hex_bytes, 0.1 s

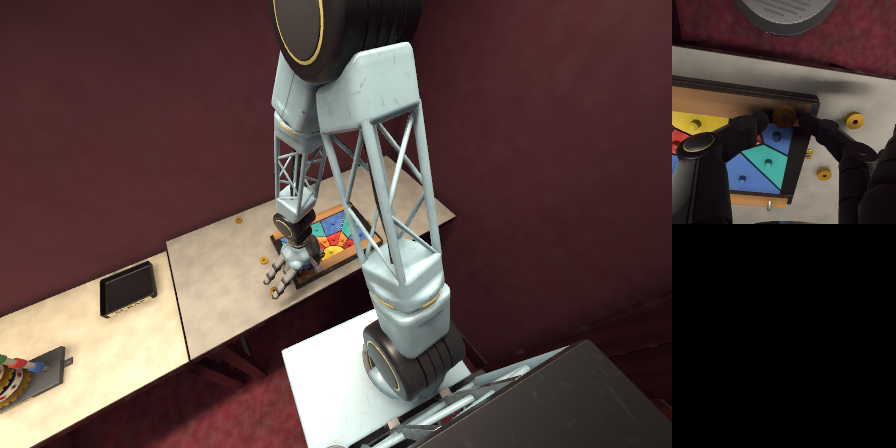R -106 780 414, 0 100 0, -81 0 -58, 35, tips 0 -31 175, 30 125 156, 0 28 178, -30 125 157. Base. Head -24 52. Camera 1705, 0 79 62, 100 0 0

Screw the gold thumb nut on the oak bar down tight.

80280080C8027FF54AC50800800800800800800800800800800800800800800800800800
